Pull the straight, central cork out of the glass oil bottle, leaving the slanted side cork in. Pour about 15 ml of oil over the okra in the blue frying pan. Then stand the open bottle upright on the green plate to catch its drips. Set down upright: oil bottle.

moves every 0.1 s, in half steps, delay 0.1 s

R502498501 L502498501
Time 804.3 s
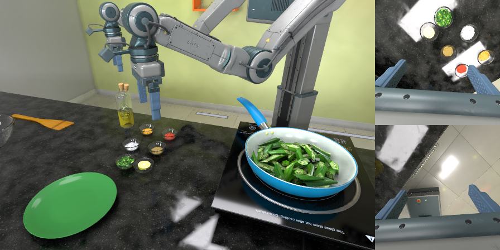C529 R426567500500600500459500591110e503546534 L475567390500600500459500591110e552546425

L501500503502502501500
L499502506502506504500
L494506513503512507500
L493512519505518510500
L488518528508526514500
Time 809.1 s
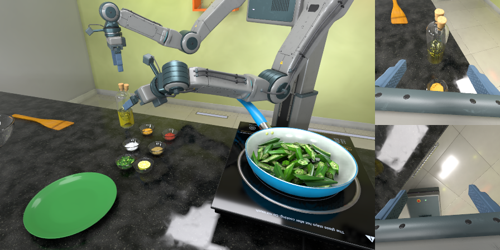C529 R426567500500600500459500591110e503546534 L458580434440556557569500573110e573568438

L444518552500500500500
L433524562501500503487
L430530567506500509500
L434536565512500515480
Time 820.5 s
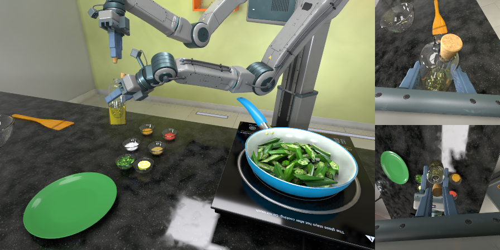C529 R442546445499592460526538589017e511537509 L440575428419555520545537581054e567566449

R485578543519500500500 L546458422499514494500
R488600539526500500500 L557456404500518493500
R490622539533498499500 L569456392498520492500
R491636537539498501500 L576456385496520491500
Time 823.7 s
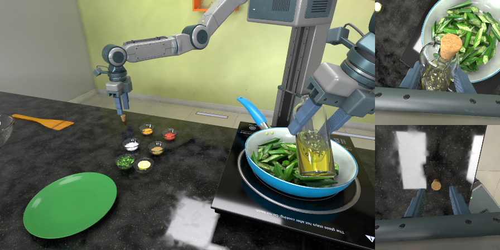C529 R437600458500600501524499597042e511538511 L557560343471592526596526513054e655518366

hold
hold
hold
hold
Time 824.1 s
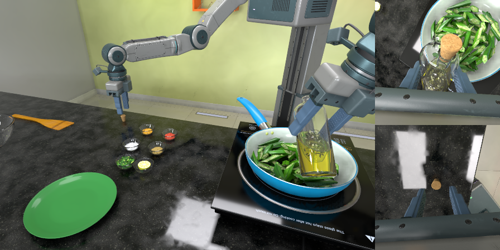C529 R437599458500600501524499597042e511538511 L557560343471592526596526512054e655518366

L501494506
L503494507
R501496506
hold
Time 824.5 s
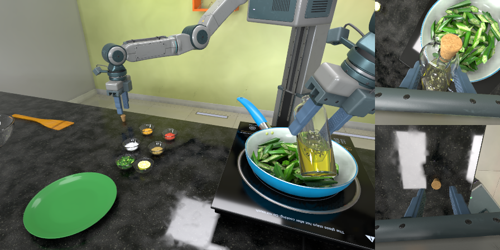C529 R437599458500600501524499597042e511538511 L557560343471592526596526512054e655518366

hold
hold
R498460511500500500504 L501500498487500502500
R495426520500500500515 L500506493475500503500
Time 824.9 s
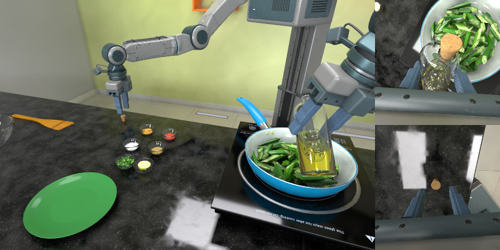C529 R437599459500600501524499597042e511539511 L557560343471593525596526512054e656518366

R486398538 L502512489463500503500
R482394552499500502522 L502514489457500504500
R480404558 L502516489457500504500
R482420552 L501518491456500506500
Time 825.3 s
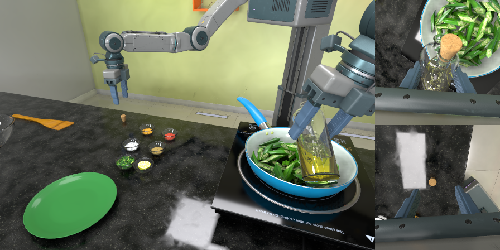C529 R435585464500600500524500597064e510540514 L557563341470595508595529507054e660513366

R485442540 L501518491456502506500
R489460529 L501520491457502504500
L501520494459502505500
R499486509500500500503 L502520497459500505500
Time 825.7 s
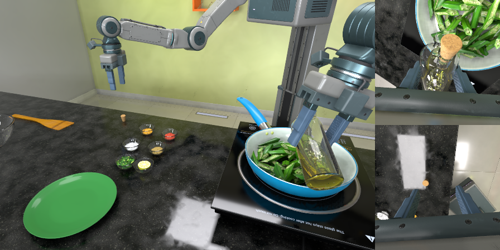C529 R432576470499600500524500597064e508540516 L556567339468593484595533499054e663511367

L503518499459500505500
L502514504459500505500
L504506509465500504500
L503494511470500503500
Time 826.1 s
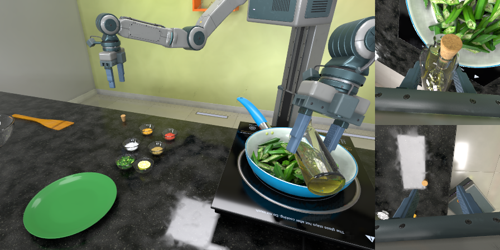C529 R432576470499600500524500597067e508540516 L556570338466588467594534493054e665514369

L503488511477500502500
L503486511485500502500
L504490512
L504492512
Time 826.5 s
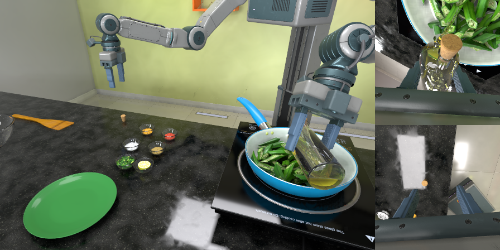C529 R432576470499600500524500597067e508540516 L556569340464583457593534489054e666516370

L504494512497500501500
L504494512
L504494512
L503494514
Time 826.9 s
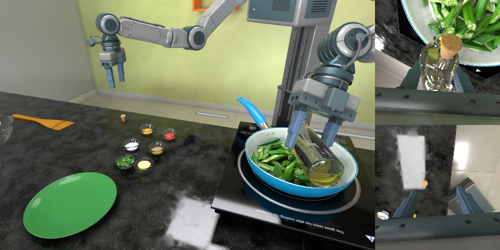C529 R432576470499600500524500597067e508540516 L557569341464582456593534488054e667515370

L504494512
L504494512
L504494512
L503494511
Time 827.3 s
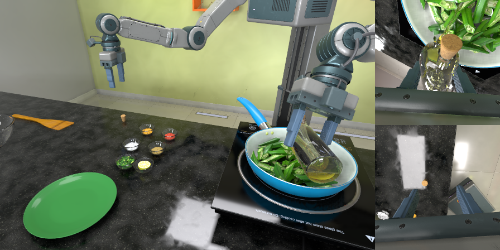C529 R432576470499600500524500597067e508540516 L557569342464582456593534488054e667515370

L502494513
L503496514500500500500
L503498514504500500500
L503502514512500500500
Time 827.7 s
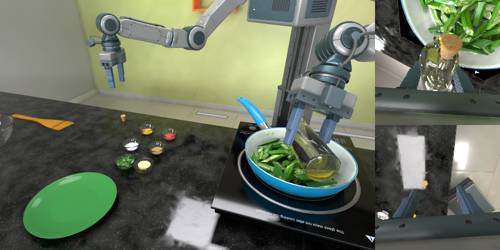C529 R432576470499600500524500597067e508540516 L557569344464583457593534488054e667516370

L504500512521500496500
L503496514530500497500
L504484512538500495500
L504472512545500495500
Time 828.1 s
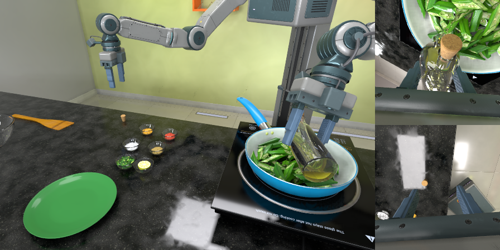C529 R432576470499600500524500597067e508540516 L557570345465587466594534492054e666512368

L503466514548500494500
L504464517548500494500
L504464517547500496500
L506464518547500496500
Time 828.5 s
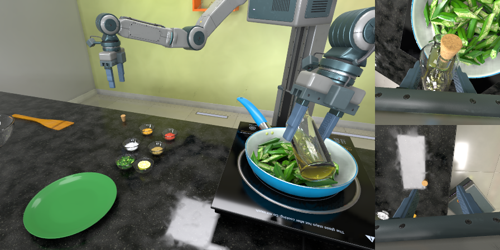C529 R432576470499600500524500597067e508540516 L557566347468594490595532501054e664505366

L505464519547500496500
L502464520549500497500
L489464521549496500500
L474462519547494503500
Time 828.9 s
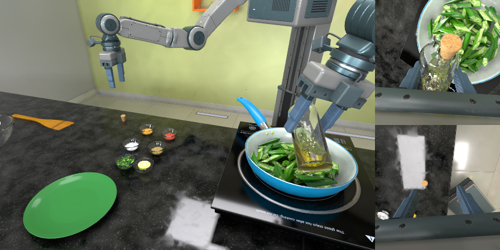C529 R432576470499600500524500597067e508540516 L557562349470594514595529509054e661510366

L450464516546488509500
L433466513541484514500
L420472512540480515500
L415476511540476515500
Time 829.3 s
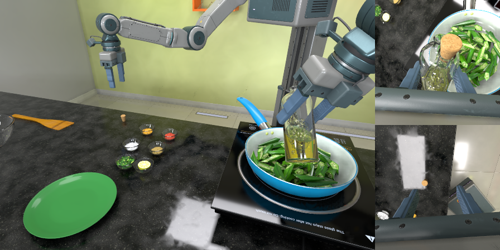C529 R432576470499600500524500597067e508540516 L548556351463586536592529525054e651524368

L414480510540474515500
L413484508538474514500
L413488508539474512500
L414492506538472511500
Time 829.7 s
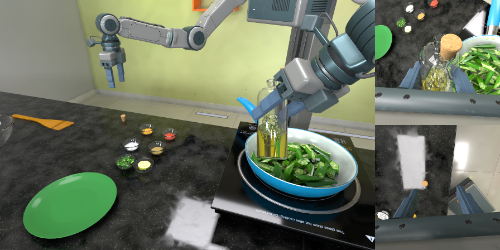C529 R432576470499600500524500597067e508540516 L535554352451573548586529543054e638535371

L414496506539472510500
L414500506539470510500
L414504506538470507500
L416508507539470505500
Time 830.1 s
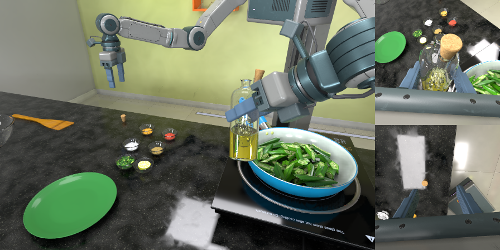C529 R432576470499600500524500597067e508540516 L523555352442561553578523559054e626542375

L416510507538470503500
L414510506538468503500
L408512504535466500500
L402514503529464502500
